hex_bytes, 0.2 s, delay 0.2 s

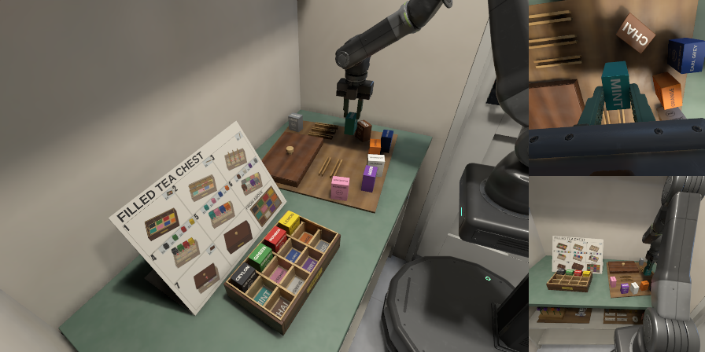R 256 526 930, 0 100 0, 88 1 -47, 32. Base. Camera 667, -7 64 77, 99 11 0

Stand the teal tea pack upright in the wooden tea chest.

56B79076E80180550ACA2800800800
